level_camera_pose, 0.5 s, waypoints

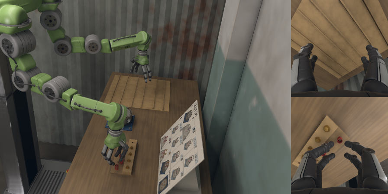R -69 925 987, 0 100 1, -77 0 -64, 26, tips 18 -21 147, 18 21 147, -18 21 147, -18 -20 147. L 35 853 1699, 0 100 0, -64 0 77, 126, tips 18 76 146, 18 -76 146, -18 -71 147, -18 72 147. Base. Camera 975, 4 51 86, 100 -8 0
R483731497500600501423500436026t500500500i500500500m500500500r500500500 L509713675500600500436500577126t500500500i500500500m500500500r500500500 B500500500

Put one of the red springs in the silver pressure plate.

R483737497i500499500 Li500499499
